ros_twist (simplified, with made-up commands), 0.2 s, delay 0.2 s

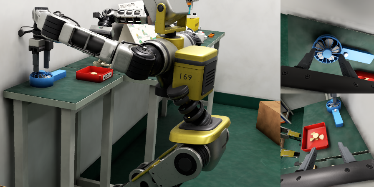R 510 -228 909, -10 76 -64, 99 14 1, 60. L 544 108 873, 0 0 -100, 14 -99 0, 65. Base. Camera -575 1468 1300, 42 -86 -29, -89 -46 6

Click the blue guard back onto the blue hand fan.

right_twist: {linear: {x: 0.000, y: 0.000, z: 0.000}, angular: {x: 0.00, y: 0.00, z: 0.00}}
right_gripper: {position: 0.060}
left_twist: {linear: {x: -0.086, y: -0.070, z: 0.130}, angular: {x: 0.00, y: 0.00, z: 0.00}}
left_gripper: {position: 0.065}
cmd_vel: {linear: {x: 0.000, y: 0.000}, angular: {z: 0.00}}
